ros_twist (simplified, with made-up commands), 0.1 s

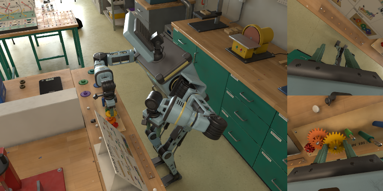R 452 2 69, 0 0 -100, -12 -99 0, 48. L 345 383 194, 0 0 -100, 31 -95 0, 60. Base. Camera 777 1168 1131, -34 -71 -62, -90 44 -1

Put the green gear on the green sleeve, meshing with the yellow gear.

right_twist: {linear: {x: 0.000, y: 0.000, z: 0.028}, angular: {x: 0.00, y: 0.00, z: 0.00}}
right_gripper: {position: 0.048}
left_twist: {linear: {x: 0.000, y: 0.000, z: 0.000}, angular: {x: 0.00, y: 0.00, z: 0.00}}
left_gripper: {position: 0.060}
cmd_vel: {linear: {x: 0.000, y: 0.000}, angular: {z: 0.00}}
